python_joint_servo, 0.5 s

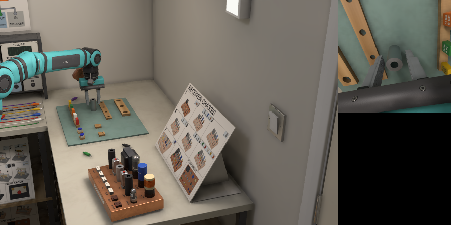R joints 24 17 84 0 78 -49, 762 -318 52, 0 0 -100, -42 91 0, 41. Base. Camera -1236 -869 948, 90 8 -42, 9 -100 0
arm.servo_j([0.426, 0.300, 1.471, 0.002, 1.365, -0.857])
arm.gripper.move(0.041)
base.move(0.000, 0.000, 0.000)

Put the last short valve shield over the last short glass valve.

arm.servo_j([0.426, 0.300, 1.470, 0.002, 1.366, -0.857])
arm.gripper.move(0.001)
